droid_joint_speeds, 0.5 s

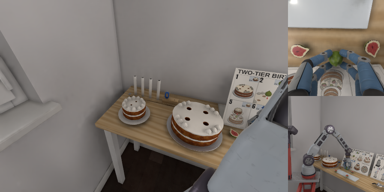R joints 77 29 112 0 39 -118, 432 -496 30, 0 0 -100, 75 66 0, 17, tips 19 -16 146, 18 17 146, -18 17 146, -18 -17 146. Torso joints 297. Base. Head -26 34. Camera 323 151 507, 74 -36 -57, -43 -90 0

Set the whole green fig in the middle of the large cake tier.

[-0.27, -0.43, 0.16, 0.00, 0.27, 0.03, 0.99, 0.001, 0.001, -0.002, 0.000, 0.000, 0.000, 0.000, -0.002, -0.002, 0.000, 0.000, 0.000, 0.000, 0.000, 0.000, 0.000, 0.00, 0.00]
